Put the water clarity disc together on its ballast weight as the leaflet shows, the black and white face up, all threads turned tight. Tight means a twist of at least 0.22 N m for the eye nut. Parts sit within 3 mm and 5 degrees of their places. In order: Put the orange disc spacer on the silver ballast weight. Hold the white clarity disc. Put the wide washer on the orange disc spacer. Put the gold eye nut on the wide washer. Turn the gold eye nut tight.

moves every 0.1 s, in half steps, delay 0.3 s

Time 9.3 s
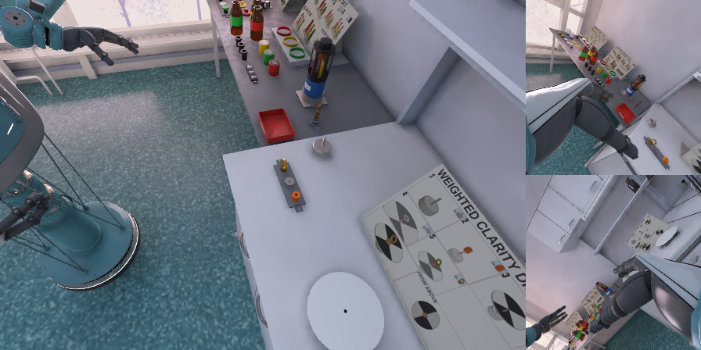C556 R379624321521488597598502479096t515488623i521606624m504606625e276650269 L408613426587538470477478405096t515512623i521394624m504394625e365582484

hold
R500506500e500514509 L500506500
R500520500e504542523 L502520499e503518498
R502538499e505566534 L506542499501500502500e510536497
R503550501e506574536 L511558499500500504500e512548498
R503552501e506572536 L511564499e512556498
R500546500e506566531 L509562500500500504500e512554498
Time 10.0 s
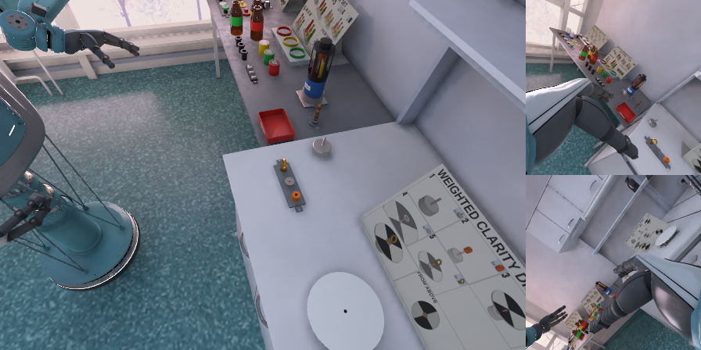C556 R379627321521488597598502479096t515488623i521606624m504606625e276653271 L408616426587538470477478405096t515512623i521394624m504394625e366584484

R499536498e506558524 L507550501e511546499
R497520499e507544517 L504528500e507530501
Re506524510 L502508499
hold
